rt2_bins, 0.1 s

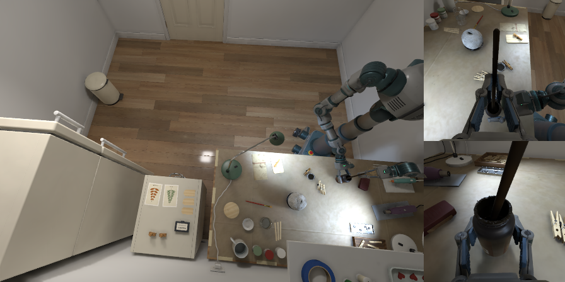R 369 104 805, 65 66 -37, 71 -70 1, 54. L 379 80 1002, 48 -67 -56, -81 -58 0, 7. Base. Camera 1005 -578 2181, -27 -19 -95, -53 85 -2

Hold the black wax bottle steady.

0 128 128 128 128 128 128 118 128 128 128 128 128 128 255 128 128 128
